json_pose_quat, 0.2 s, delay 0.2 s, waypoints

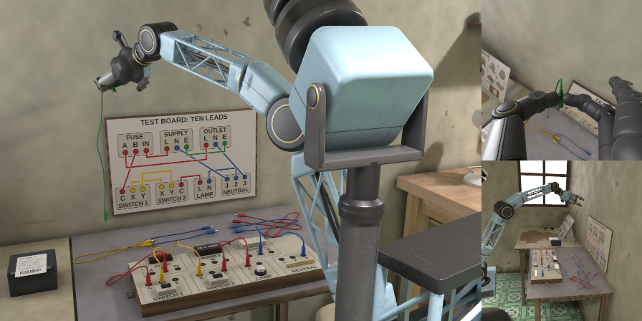R 930 223 1352, 84 22 -50, 33 -93 14, 4, tips 0 -16 158, 30 95 177, 0 12 161, -30 94 176. Camera -469 645 1519, 82 -51 -27, -53 -85 0
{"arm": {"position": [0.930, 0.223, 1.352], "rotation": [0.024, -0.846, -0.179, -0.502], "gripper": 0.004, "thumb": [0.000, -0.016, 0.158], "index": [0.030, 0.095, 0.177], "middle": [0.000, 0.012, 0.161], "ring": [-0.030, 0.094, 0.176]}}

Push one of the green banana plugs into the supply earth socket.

{"arm": {"position": [0.930, 0.223, 1.351], "rotation": [0.025, -0.848, -0.180, -0.499], "gripper": 0.000, "thumb": [0.000, -0.011, 0.155], "index": [0.030, 0.094, 0.176], "middle": [0.000, 0.003, 0.156], "ring": [-0.030, 0.095, 0.176]}}
